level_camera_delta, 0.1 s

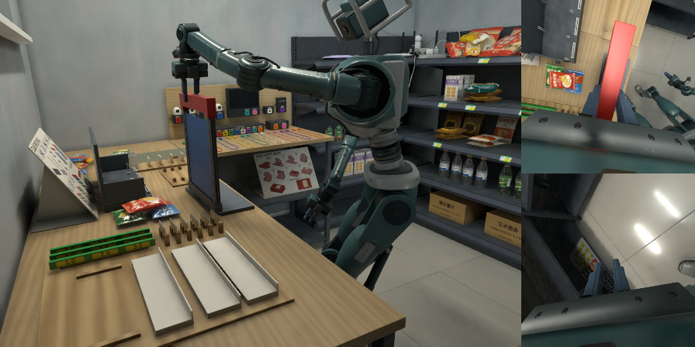R 200 717 1635, -47 84 27, 86 50 -5, 17. L -244 106 1306, -9 98 20, 90 -1 44, 28. Base. Camera 1274, -1 28 96, 100 4 0

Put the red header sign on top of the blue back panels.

R500500500 L500501500500500500519 B500500500
